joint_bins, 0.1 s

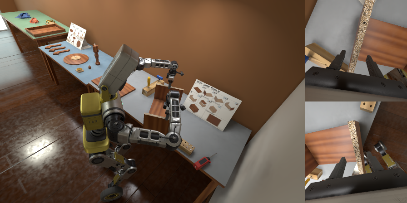R joints 87 29 -72 102 -88 100 101, 424 -65 971, 1 13 -99, -47 -87 -12, 60. L joints 104 29 -112 46 -70 88 -16, 596 299 947, 0 0 -100, -51 -86 0, 60. Torso joints 347. Base. Camera 17 -752 1780, 28 69 -66, 95 -30 9

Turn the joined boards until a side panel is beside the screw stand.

129 123 122 131 127 129 139 139 128 128 128 128 128 127 128 139 129 128 128 128
